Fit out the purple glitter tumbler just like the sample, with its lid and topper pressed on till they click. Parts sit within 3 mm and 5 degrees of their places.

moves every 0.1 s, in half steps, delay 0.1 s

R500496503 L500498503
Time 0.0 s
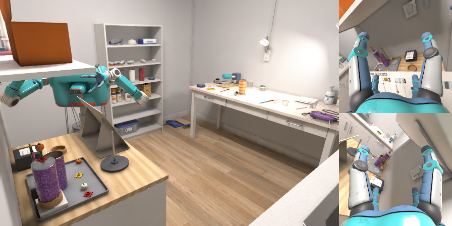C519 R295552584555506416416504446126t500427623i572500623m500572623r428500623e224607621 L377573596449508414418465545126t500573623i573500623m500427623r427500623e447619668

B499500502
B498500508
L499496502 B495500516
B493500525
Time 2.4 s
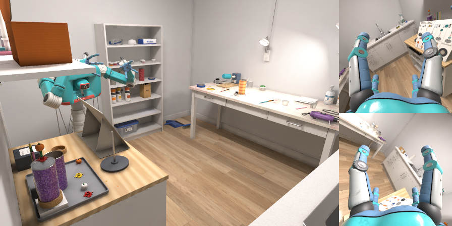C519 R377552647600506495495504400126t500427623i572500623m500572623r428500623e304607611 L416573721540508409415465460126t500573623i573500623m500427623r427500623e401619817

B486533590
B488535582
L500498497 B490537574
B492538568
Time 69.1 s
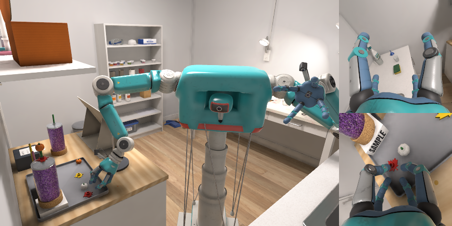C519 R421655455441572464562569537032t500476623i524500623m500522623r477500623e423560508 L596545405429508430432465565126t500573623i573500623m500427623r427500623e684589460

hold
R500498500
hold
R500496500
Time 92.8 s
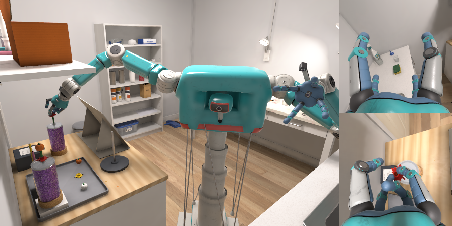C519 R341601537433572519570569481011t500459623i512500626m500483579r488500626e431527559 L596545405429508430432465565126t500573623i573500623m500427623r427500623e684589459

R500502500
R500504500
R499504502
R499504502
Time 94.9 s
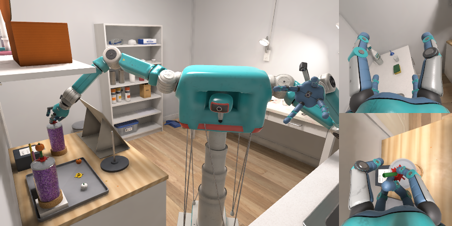C519 R340613537433572518570569481011t500459623i512500626m500483579r488500626e427530553 L596545405429508430432465565126t500573623i573500623m500427623r427500623e684589459

hold
hold
Ri505500500r495500500
hold
hold
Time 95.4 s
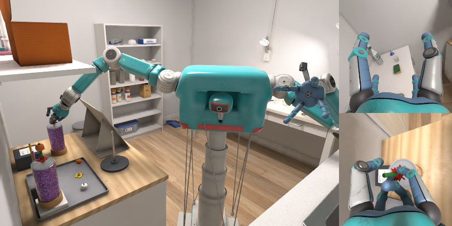C519 R340613537433572518570569481011t500459623i512500626m500483579r488500626e427531553 L596545405429508430432465565126t500573623i573500623m500427623r427500623e684589459

Ri505500500r495500500
Ri505500500r495500500
Ri506500501r495500500
Ri507500501r493500501
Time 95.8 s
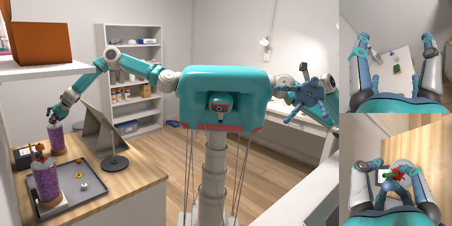C519 R340614537433572518570569481011t500459623i518500625m500483579r483500625e427531553 L596545405429508430432465565126t500573623i573500623m500427623r427500623e684589459

Ri505500500r494500500
Ri505500500
Ri505500499r495500499
hold
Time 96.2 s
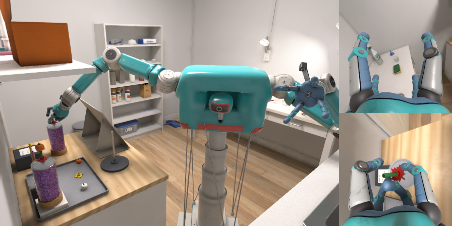C519 R340614537433572518570569481011t500458623i524500626m500483579r477500626e427531553 L596545405429508430432465565126t500573623i573500623m500427623r427500623e684589459

Rr497500499
Ri500500499r499500499
Rr500500499
Ri499500499r500500499
Ri499500499
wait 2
R502482501
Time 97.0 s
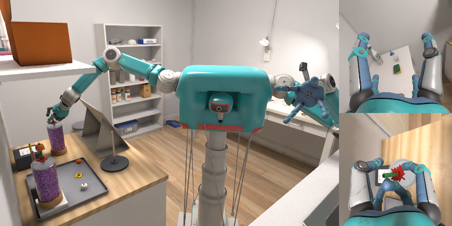C519 R340614537433572518570569481011t500458623i526500624m500483579r473500623e427531553 L596545405429508430432465565126t500573623i573500623m500427623r427500623e684589459

R503470500
R507470495
R512482489500502497500
R527506470499502494500
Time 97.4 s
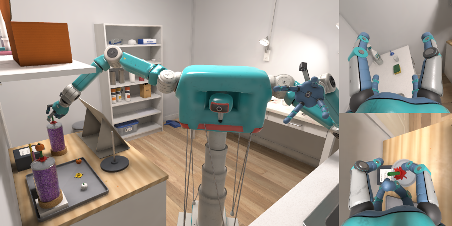C519 R341609537433572519570569481011t500458623i526500624m500483579r473500623e428529555 L596545405429508430432465565126t500573623i573500623m500427623r427500623e684589459

R545530457498502493500e497508497
R559550452496500492500
R566562456496500492500
R570570461499502492500
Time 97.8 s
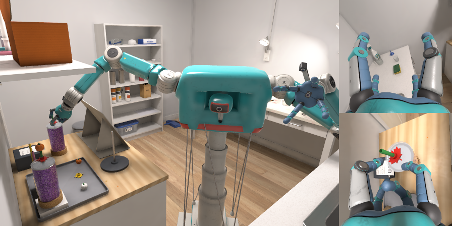C519 R350615529437576518573565479011t500458623i526500624m500483579r473500623e428530555 L596545405429508430432465565126t500573623i573500623m500427623r427500623e684589459

R570572461499502492500
R571572462496502492500
R572572465496502492500
R572572465498500493500
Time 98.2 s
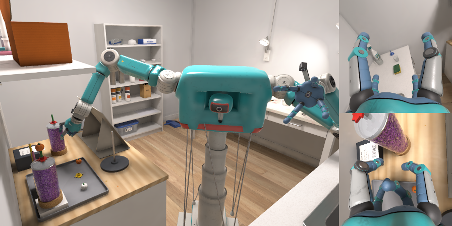C519 R365631520442580517576561477011t500458623i526500624m500483579r473500623e425534548 L596545405429508430432465565126t500573623i573500623m500427623r427500623e684589459

R570570461498500493500
R563562466499502494500
R552550470
R538534479500500497500
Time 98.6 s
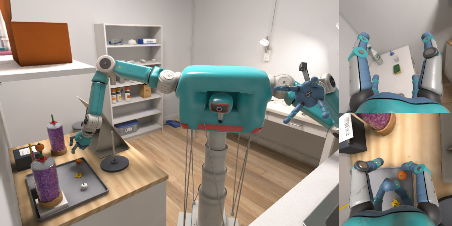C519 R379645513446582517579557476011t500458623i526500624m500483579r473500623e421540538 L596545405429508430432465565126t500573623i573500623m500427623r427500623e684589459

R523520488
R509508495
hold
hold
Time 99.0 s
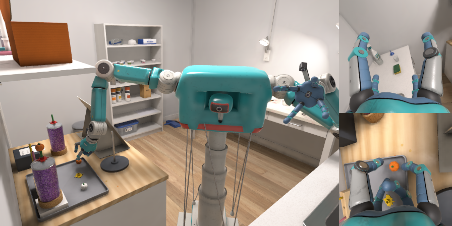C519 R386653508447583517580556476011t500458623i526500624m500483579r473500623e421544534 L596545405429508430432465565126t500573623i573500623m500427623r427500623e684589459

hold
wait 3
R494504501
R486512502e498508486
R475526503e498516478
